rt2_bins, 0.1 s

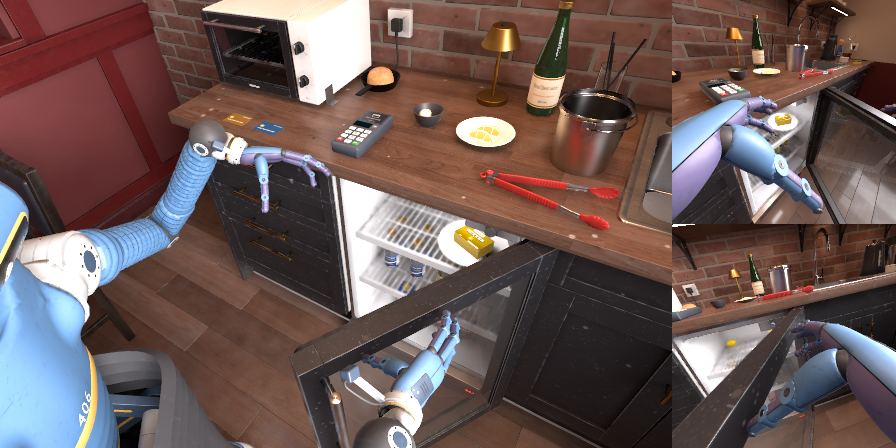R 682 11 839, -4 85 -52, 97 16 20, 116, tips 13 -26 139, 26 143 127, 5 150 134, -11 110 138. L 536 404 922, 33 -66 -68, -94 -33 -13, 116, tips 14 27 138, 25 -143 127, 5 -150 134, -11 -109 138. Camera 551 -397 1533, 8 73 -67, 98 -19 -9

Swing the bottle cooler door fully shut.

0 124 147 127 129 130 125 0 128 128 128 128 128 128 128 128 128 128 128 128 128 128 128 128 128 128 0 128 128 128 128 128 128 128 128 128 128 128 128
